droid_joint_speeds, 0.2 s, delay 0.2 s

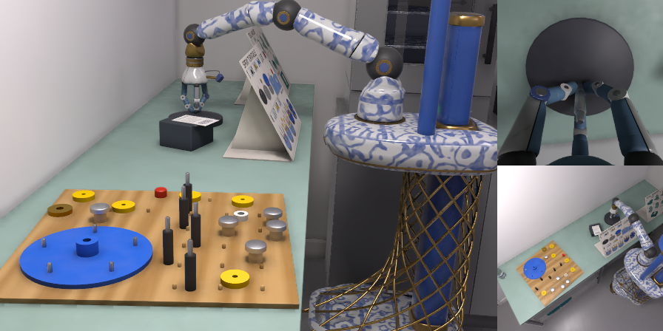R joints 7 60 -9 51 8 69 -64, 677 -110 45, 0 0 -100, 64 76 0, 7, tips 0 -13 145, 10 7 145, -8 5 147. Torso joints 582. Base. Camera 259 1911 530, 11 -94 -32, -99 -12 2

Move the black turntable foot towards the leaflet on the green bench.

[0.00, 0.01, 0.00, -0.01, 0.00, 0.00, 0.00, 0.81, 0.000, 0.000, 0.000, 0.000, 0.000, 0.000, 0.000, 0.000, 0.000, 0.001, 0.000, 0.000, 0.00]
